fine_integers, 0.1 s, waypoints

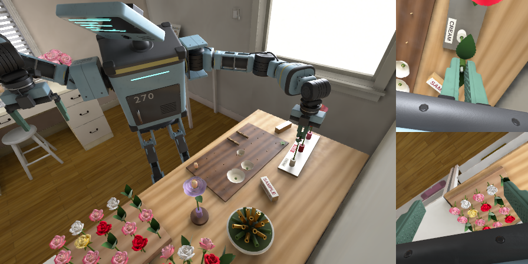R 320 -382 432, 0 0 -100, 0 100 0, 110. L 554 508 201, 0 0 -100, 88 48 0, 9. Base. Camera 1011 -84 780, -74 23 -63, 37 93 -9
32005,-38248,43155,4,-31402,-2,11000,55385,50784,20140,-16043,-26986,13,875,0,0,0

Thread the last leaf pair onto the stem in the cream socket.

32033,-38273,43072,-1,-31421,1,11000,55385,50784,19340,-16041,-26986,8,834,1,-37,2
